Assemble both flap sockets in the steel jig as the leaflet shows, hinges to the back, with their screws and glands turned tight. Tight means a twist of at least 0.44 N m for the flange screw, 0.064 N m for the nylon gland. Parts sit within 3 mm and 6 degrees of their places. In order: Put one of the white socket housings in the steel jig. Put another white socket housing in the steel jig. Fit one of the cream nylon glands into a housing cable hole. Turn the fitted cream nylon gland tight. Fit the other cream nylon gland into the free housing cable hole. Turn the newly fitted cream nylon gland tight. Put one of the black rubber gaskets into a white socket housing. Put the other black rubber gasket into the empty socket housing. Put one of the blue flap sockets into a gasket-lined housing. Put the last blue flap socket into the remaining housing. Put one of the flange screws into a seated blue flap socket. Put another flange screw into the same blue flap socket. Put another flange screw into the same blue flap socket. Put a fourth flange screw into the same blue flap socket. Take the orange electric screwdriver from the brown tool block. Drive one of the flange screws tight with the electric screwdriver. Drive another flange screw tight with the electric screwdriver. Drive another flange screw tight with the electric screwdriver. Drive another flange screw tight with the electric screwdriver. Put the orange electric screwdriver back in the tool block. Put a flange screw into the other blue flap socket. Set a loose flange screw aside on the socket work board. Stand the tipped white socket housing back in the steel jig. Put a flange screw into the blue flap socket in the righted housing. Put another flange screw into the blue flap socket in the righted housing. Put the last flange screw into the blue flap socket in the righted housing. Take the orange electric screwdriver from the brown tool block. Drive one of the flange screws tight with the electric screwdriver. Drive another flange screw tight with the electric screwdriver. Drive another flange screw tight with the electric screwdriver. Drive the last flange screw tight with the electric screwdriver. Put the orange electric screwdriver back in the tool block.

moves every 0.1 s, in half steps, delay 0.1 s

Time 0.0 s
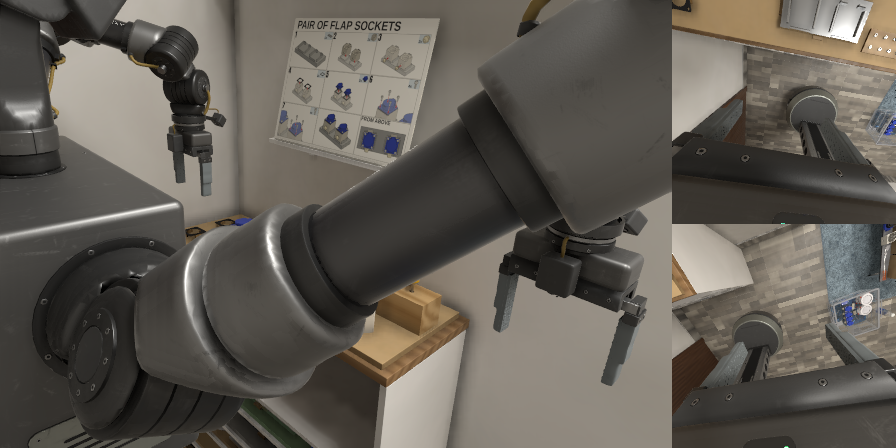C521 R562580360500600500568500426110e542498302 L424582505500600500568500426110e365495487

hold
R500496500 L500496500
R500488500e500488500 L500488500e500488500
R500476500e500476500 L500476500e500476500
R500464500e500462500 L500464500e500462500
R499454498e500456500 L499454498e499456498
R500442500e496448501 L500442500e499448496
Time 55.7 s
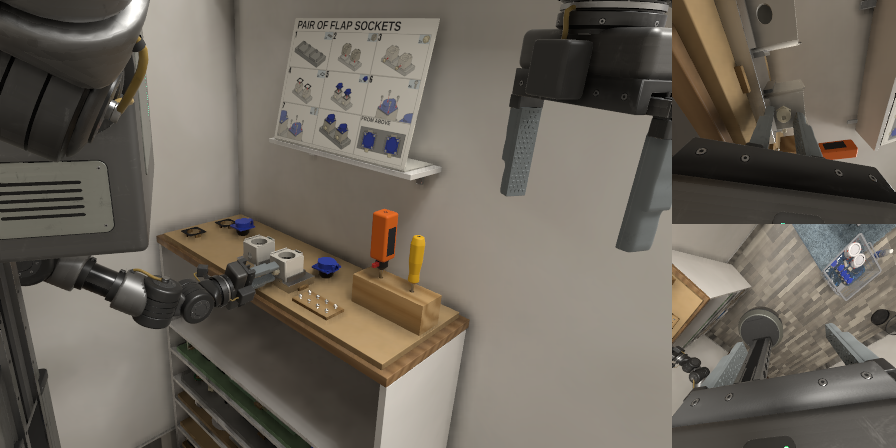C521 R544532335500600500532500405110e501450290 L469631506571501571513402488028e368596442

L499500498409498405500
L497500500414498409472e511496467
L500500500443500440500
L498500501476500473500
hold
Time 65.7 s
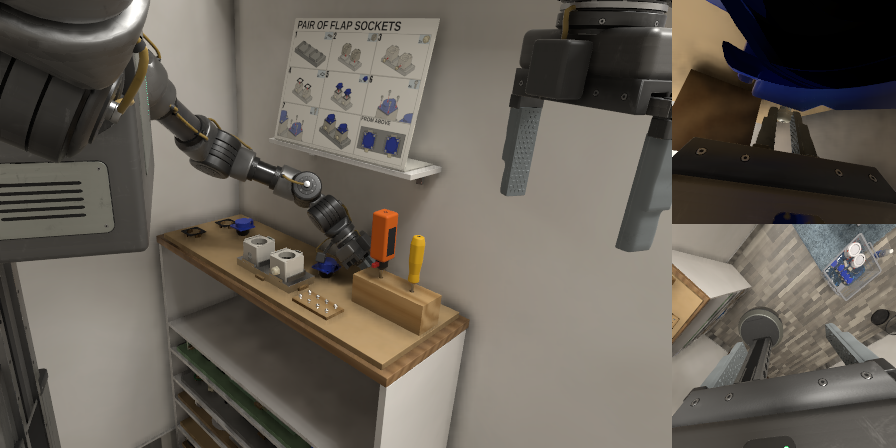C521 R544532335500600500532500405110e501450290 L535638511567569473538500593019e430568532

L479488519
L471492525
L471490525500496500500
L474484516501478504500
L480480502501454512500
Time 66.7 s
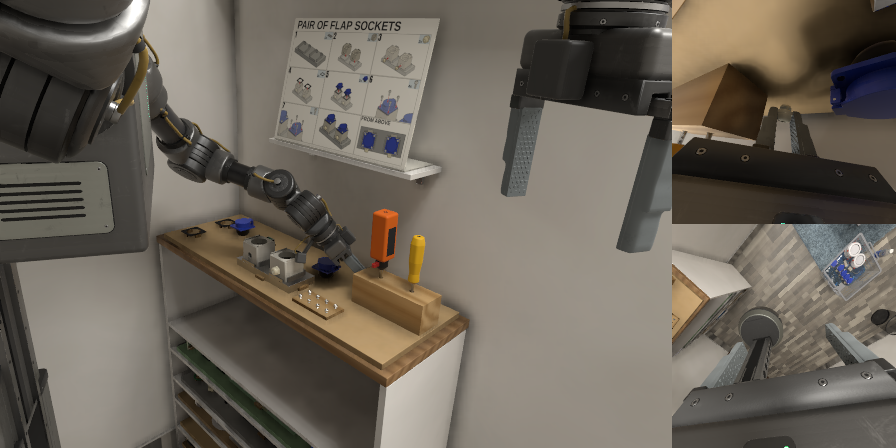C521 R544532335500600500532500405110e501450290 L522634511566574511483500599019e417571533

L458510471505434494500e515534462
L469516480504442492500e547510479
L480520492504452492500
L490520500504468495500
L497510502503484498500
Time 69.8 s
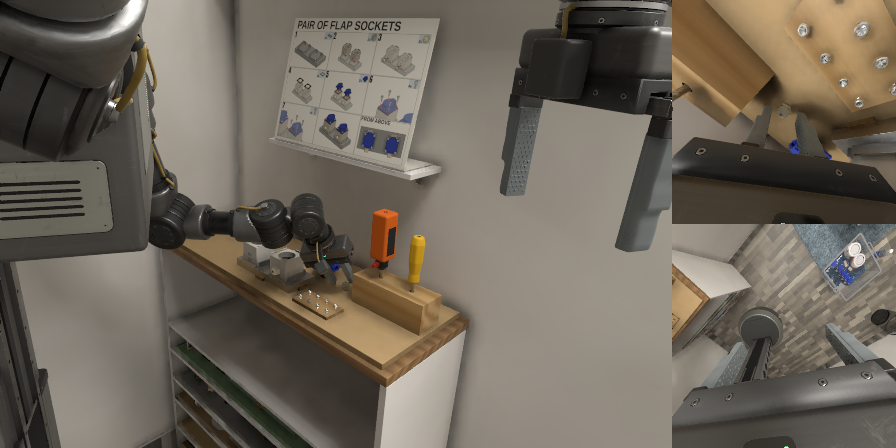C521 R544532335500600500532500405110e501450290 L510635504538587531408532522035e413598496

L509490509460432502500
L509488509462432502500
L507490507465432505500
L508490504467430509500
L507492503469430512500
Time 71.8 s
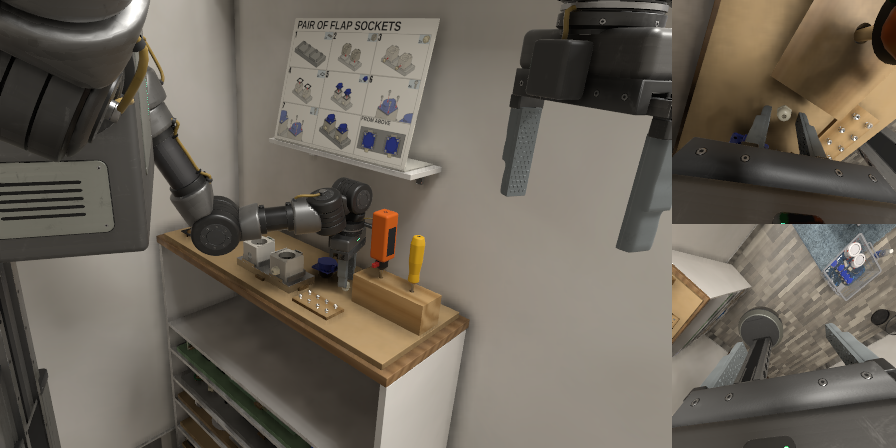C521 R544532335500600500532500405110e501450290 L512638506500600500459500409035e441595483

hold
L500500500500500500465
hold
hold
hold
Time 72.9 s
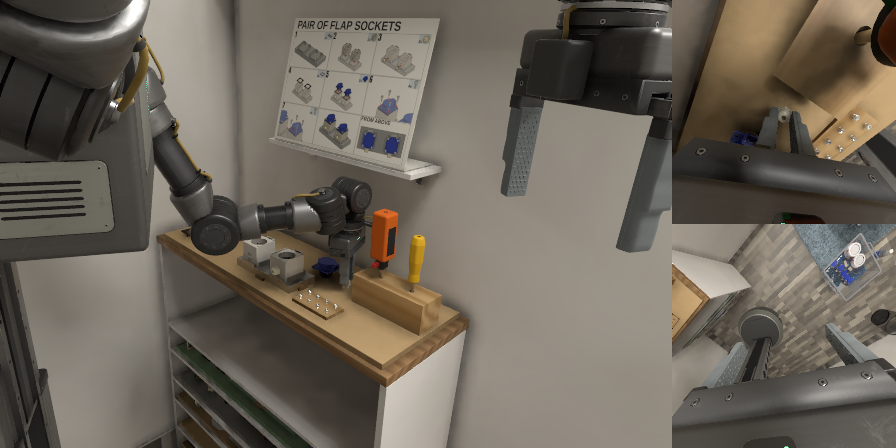C521 R544532335500600500532500405110e501450290 L512636506502600501464502407017e440595483

L491464521513432466500
L482460527508432463500
L477460533504432460500e442506536
L471458538502432457500e438504537
L465458540502434457500e435502536
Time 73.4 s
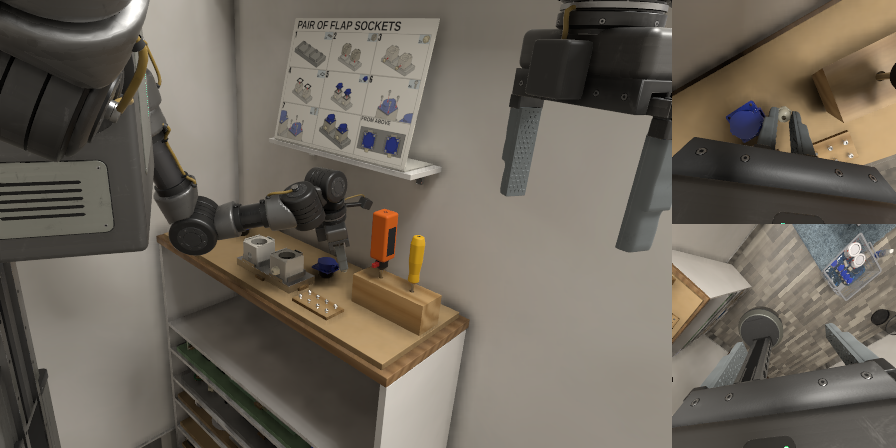C521 R544532335500600500532500405110e501450290 L509627511525595517519512403017e428598490

L455460537499434457500
L447466533496434456500
L437472525494434453500
L432478519494438453500e401482551
L435484509494448457500e418462578
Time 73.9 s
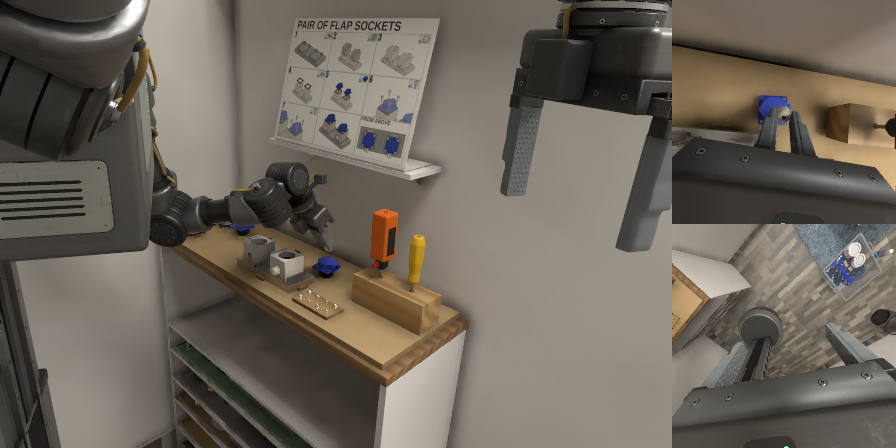C521 R544532335500600500532500405110e501450290 L498618520544583535569493428017e410597498

L442492502495458465500e448472551
L443496499492464469500e455514464
L427506493493458466500e412534408
L401512489493450456500e360522389
L387514482492448444500e326490400
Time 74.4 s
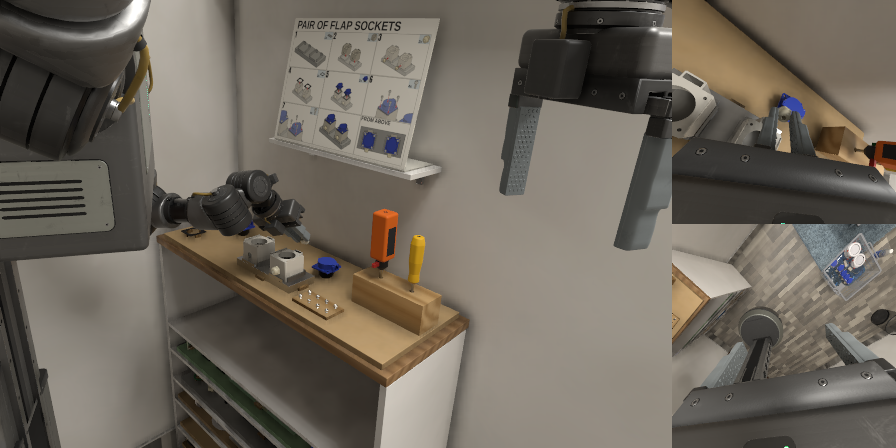C521 R544532336500600500532500405110e501450290 L483616521553570548584465459017e393596500

L386514478489452436500e328466423
L397518480489458432500e353446459
L411522485488464428500
L428526488488470425500
L440526491487476423500
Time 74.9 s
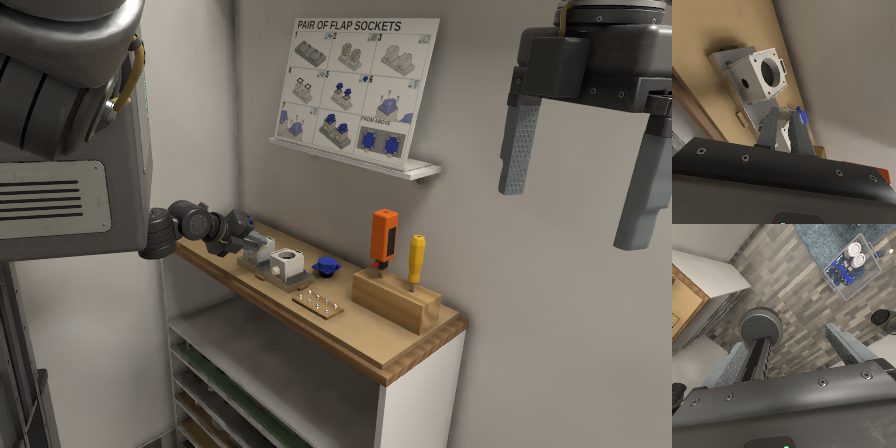C521 R543532335500600500532500405110e501450290 L458620517561546565564423495017e356588486

L451524493486480424500
L457526498481484425500
L463530504474486425500
L471538511466488428500
L489536523472492439500e521520481
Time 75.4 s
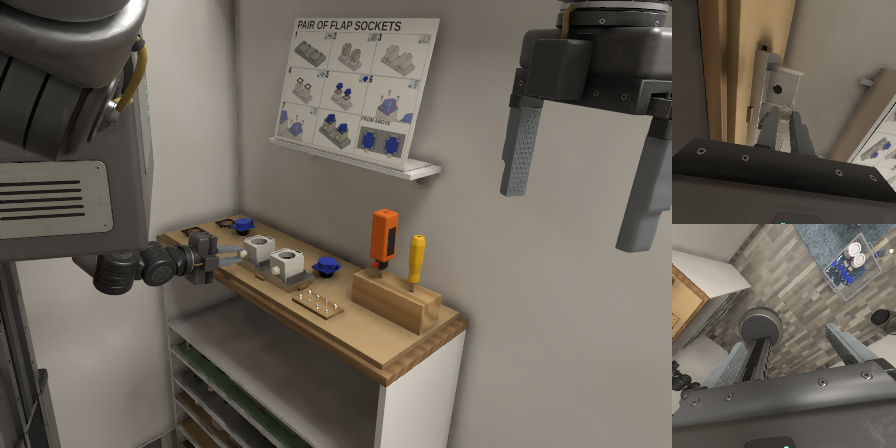C521 R544532335500600500532500405110e501450290 L446626516569516571506401516017e347584480

L509526537485496452500
L518514536496498471500
L512508521500500486500
hold
hold
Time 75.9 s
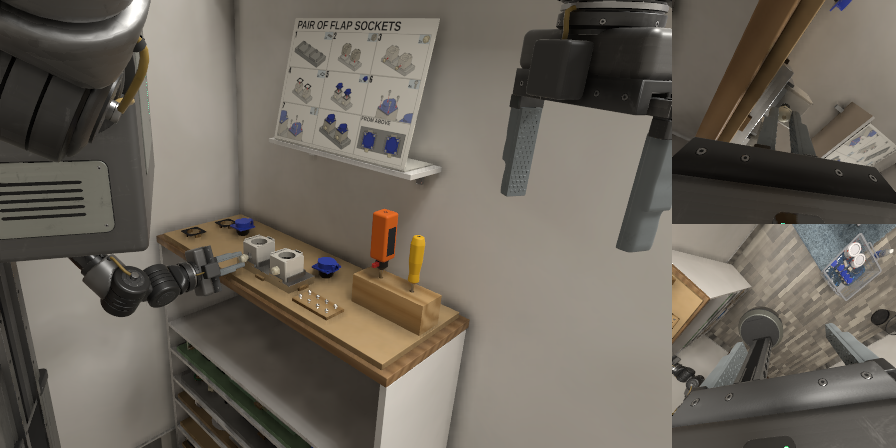C521 R544532335500600500532500405110e501450290 L447632522570500572472408528017e354589477

hold
L501498502
L503496505
L506494505
L507496507
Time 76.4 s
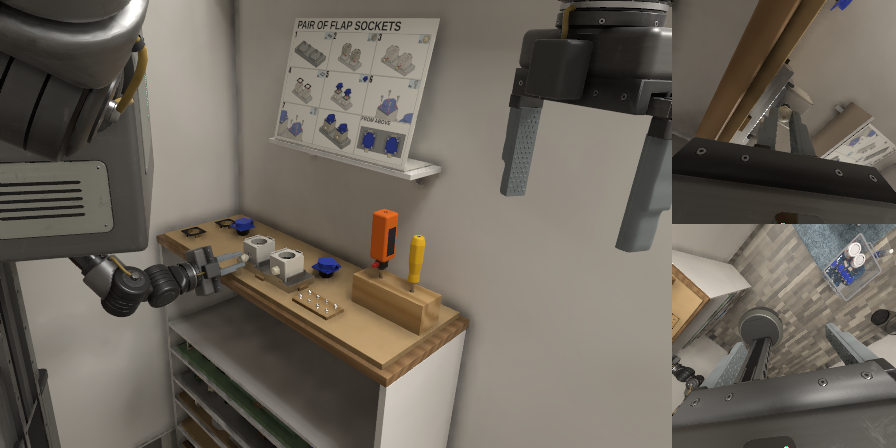C521 R544532335500600500532500405110e501450290 L447632523570500572471408528017e354589477

L507498507
L509500509
L507500507
L505502507
hold
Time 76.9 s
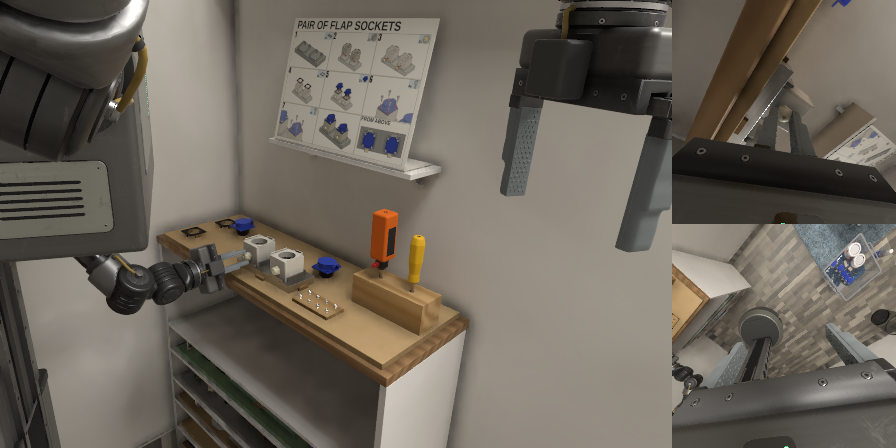C521 R544532335500600500532500405110e501450290 L449631524570500572471408528017e355590478

L500500500
hold
hold
hold
hold
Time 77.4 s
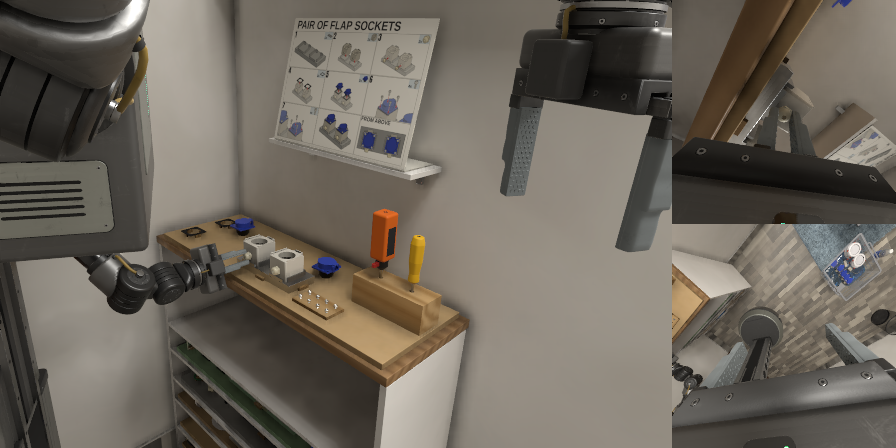C521 R544532335500600500532500405110e501450290 L449631525570500572472408528017e355590478

hold
L500500500534500535500
L500500500567500570500
L500500500588500592500
L501500502590500596500e510498532
L501500502590500596500
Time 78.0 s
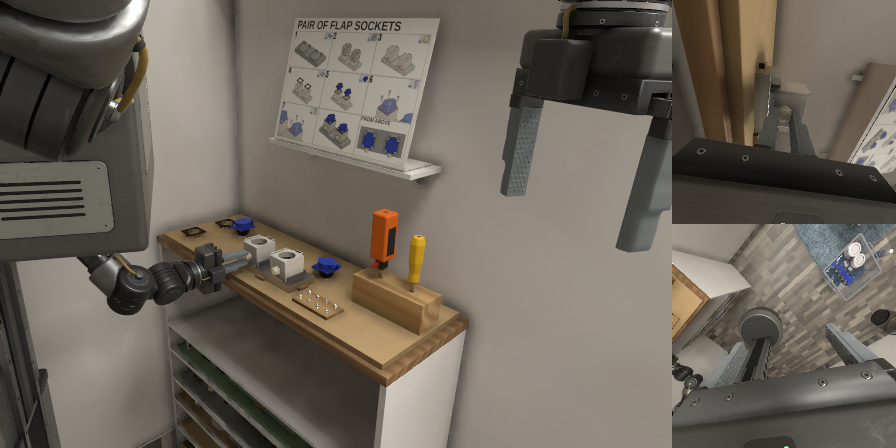C521 R544532335500600500532500405110e501450290 L449631524570500572515402486017e356590481

L500500500590500596500e504500512
L500500500591500597500
L500500500590500596500e498500494
L500500500591500597500
L500500500590500596500e498500494
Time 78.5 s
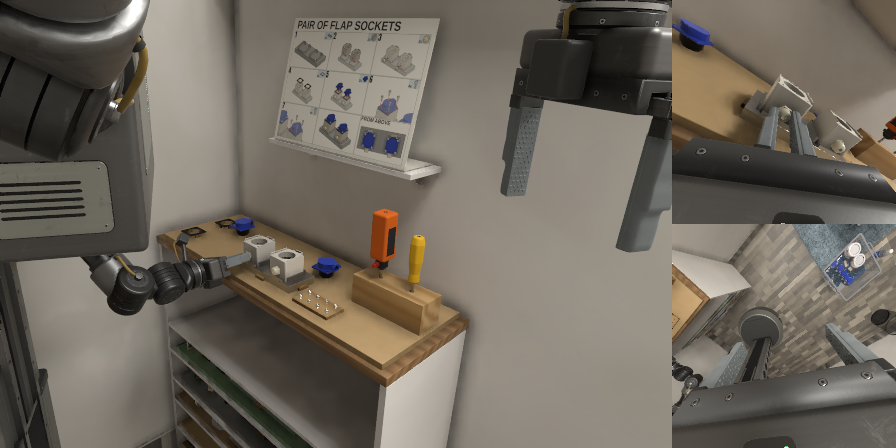C521 R544532335500600500532500405110e501450290 L449631525570500572571484431017e357589484

L500500500593500596500
L500500500591500595500e498500497
L500500500591500597500e500500500
L500500500591500597500e497500495
L500500500591500597500
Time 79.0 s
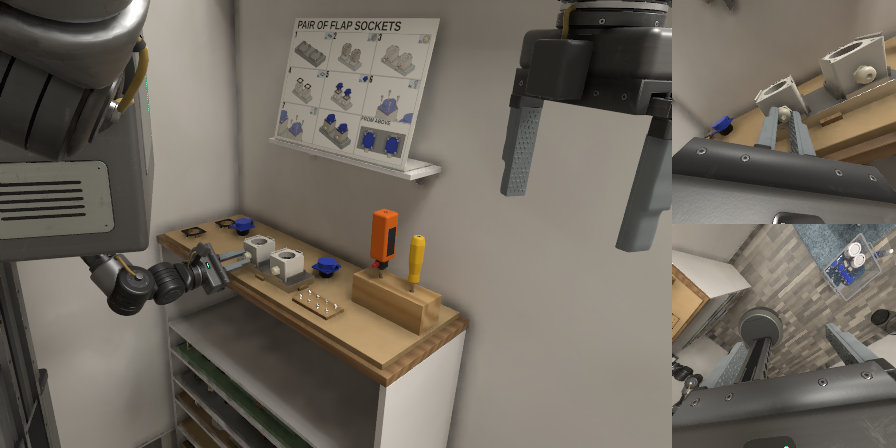C521 R544532335500600500532500405110e501450290 L449631525570500572542581459017e357589484

L500500500591500595500e501500502
L501500502590500596500e499500496
L500500500590500596500
L500498500590500596500e498500497
L500500500591500595500
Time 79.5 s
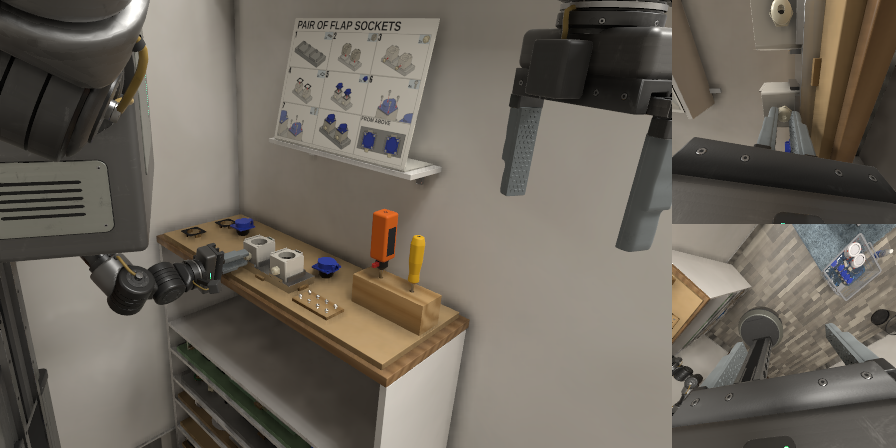C521 R544532335500600500532500405110e501450290 L449631525570500572475594524017e357589484

L500500500593500596500e499502496
L500500500586500591511
L500500500558500562500
L501498502527500528500
L500500500
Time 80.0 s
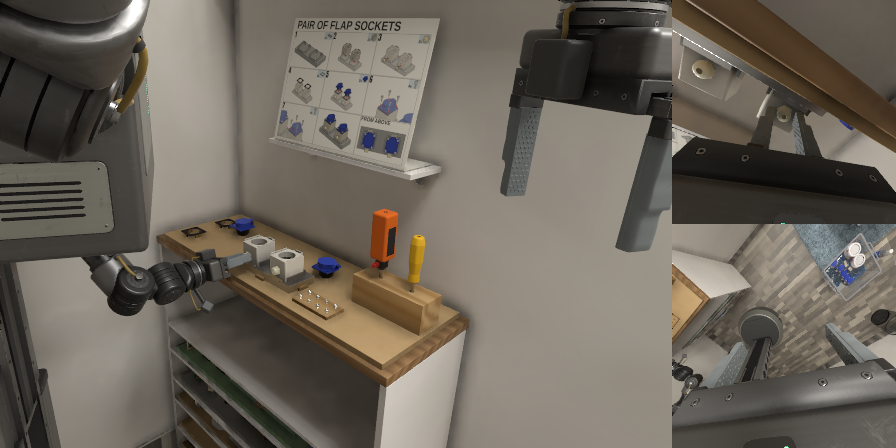C521 R544532335500600500532500405110e501450290 L449631525570500572431529567028e357590485

L500500500494500495500
L500500500465500464500
L500500500434500431500
L500500500416500410500
L499500498410500404500
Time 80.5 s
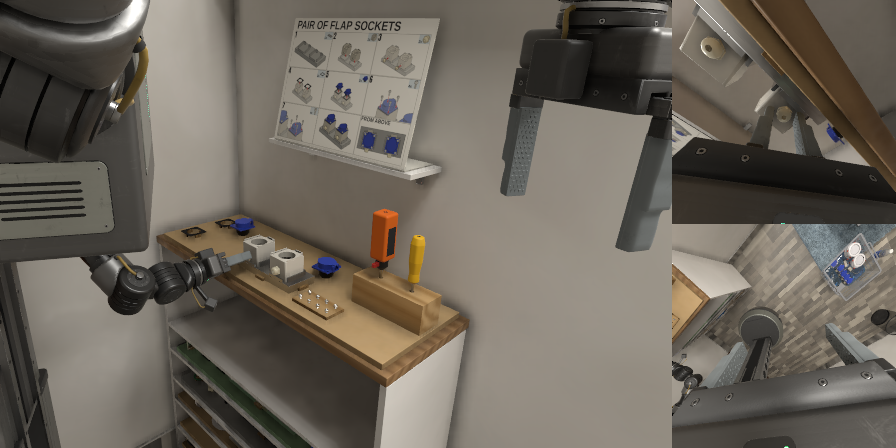C521 R544532335500600500532500405110e501450290 L449631525570500572444563554028e357590483

L499500498410500404500
L500500500409500403500
L500500500409500403500
L500500500407502404500
L499500498409502405500
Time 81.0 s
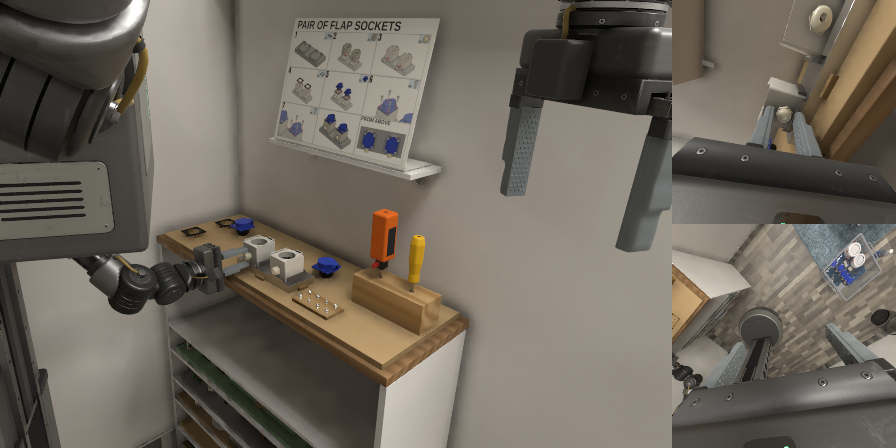C521 R544532335500600500532500405110e501450290 L449631525570500572523595478028e354590474

L500500500410500404500
L500500500409500403500
L500500500409500403500
L500500500409500405500
L500500500409500405500
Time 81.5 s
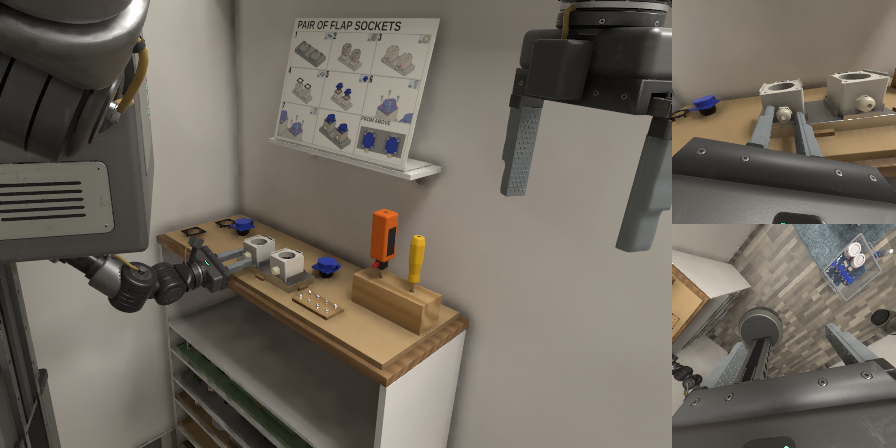C521 R544532335500600500532500405110e501450290 L449631525570500572569525433028e353591467

L498500501410500404500
L498500501409500403500
L499500498409502403500e502500469
L499500498409502403500
L500500500410500404500
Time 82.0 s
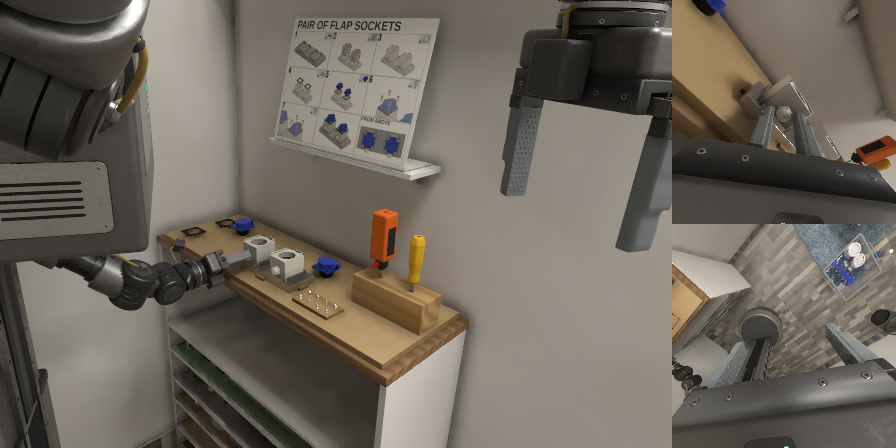C521 R544532335500600500532500405110e501450290 L449631525570500571547425453028e354591458

L500498500409500405500
L500498500409500405500
L498500501415500411472
L500500500444500439500
L500500500476500473500e503500498
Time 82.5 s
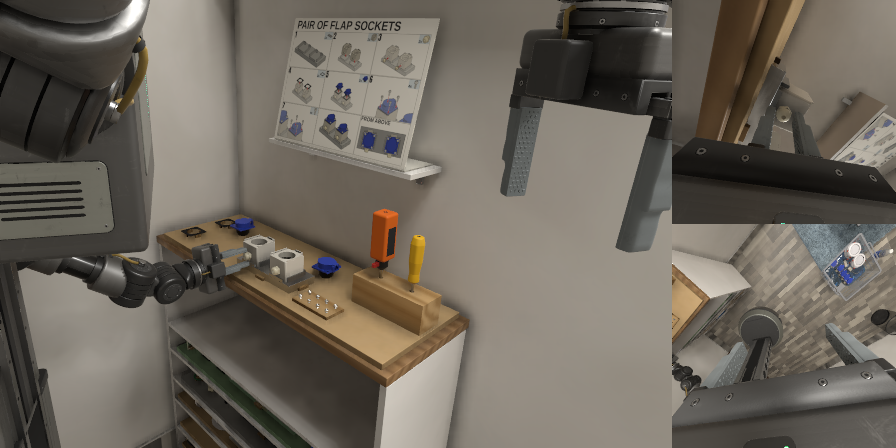C521 R544532335500600500532500405110e501450291 L449631525570500572477406523019e356591449

hold
hold
L500500500500500500500
hold
hold
L500500500533500536500
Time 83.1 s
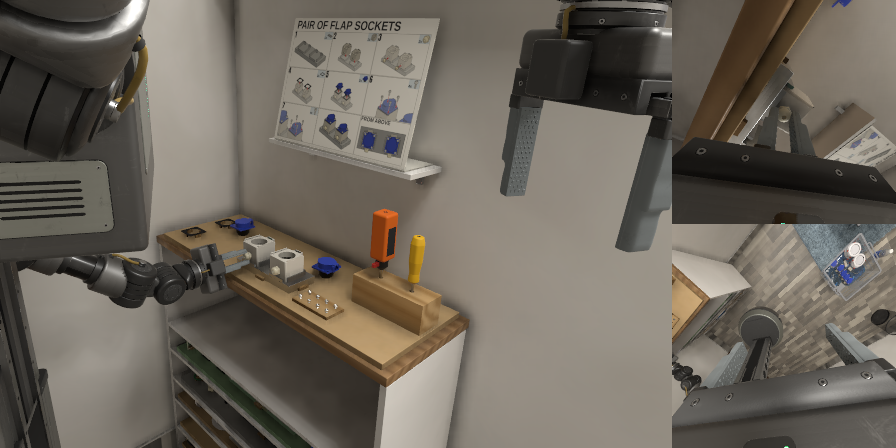C521 R544532335500600500532500405110e501450290 L449631525570500572471408528017e357591448

L500500500567500570500
L500500500589500594500
L500502500588500592500
L500500500568500572500
L500500500546500551500
